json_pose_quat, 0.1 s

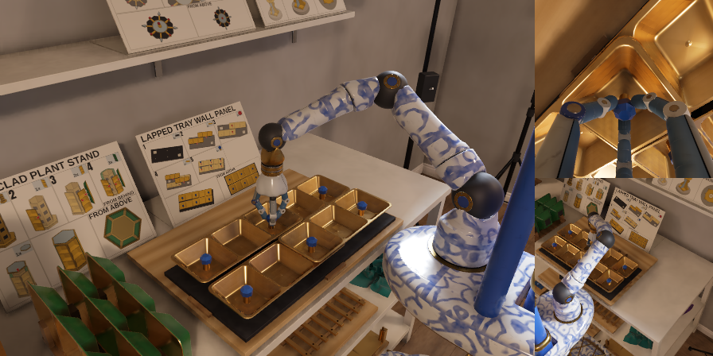R 518 218 83, 0 0 -100, -95 -31 0, 24, tips 0 -18 146, 18 10 145, -18 11 146. Base. Camera -181 977 810, 59 -63 -50, -72 -69 1
{"arm": {"position": [0.518, 0.218, 0.083], "rotation": [0.001, -0.810, 0.586, 0.001], "gripper": 0.024, "thumb": [0.000, -0.018, 0.146], "index": [0.018, 0.010, 0.145], "middle": [-0.018, 0.011, 0.146]}, "base": [0.000, 0.000, 0.000]}

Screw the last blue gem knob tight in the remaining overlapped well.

{"arm": {"position": [0.518, 0.216, 0.083], "rotation": [0.001, -0.641, 0.768, 0.004], "gripper": 0.009, "thumb": [-0.001, -0.004, 0.140], "index": [0.001, 0.001, 0.137], "middle": [-0.001, 0.000, 0.137]}}
